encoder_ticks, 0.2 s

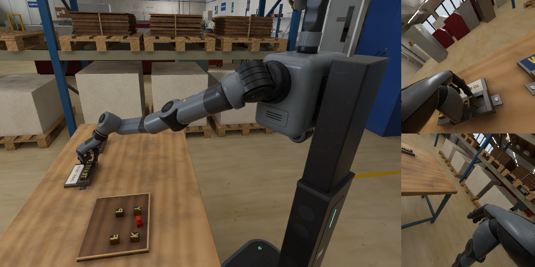R joints 2 -1 -1 144 -2 -108 0, 432 -259 1064, 0 0 -100, 100 0 0, 96, tips 17 -13 122, 29 106 123, 6 107 125, -18 107 121. L joints 47 35 -33 25 16 -59 85, 665 570 860, 2 2 -100, -24 -97 -2, 10, tips 17 -28 123, 25 -64 125, 6 -45 63, -14 -43 56. Torso joints 740. Base. Camera -327 781 1445, 68 -60 -43, -65 -76 2
2068,2036,2033,3683,2026,814,2051,96,17,-13,122,29,106,123,6,107,125,-18,107,121,2584,2446,1670,2334,2226,1379,3010,10,17,-28,123,25,-64,125,6,-45,63,-14,-43,56,740,0,0,2048

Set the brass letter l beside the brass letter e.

2068,2036,2034,3683,2026,814,2051,96,17,-13,122,29,106,124,6,107,125,-18,107,121,2583,2446,1670,2334,2225,1379,3011,9,17,-27,123,25,-65,125,6,-45,63,-13,-43,56,740,0,0,2048
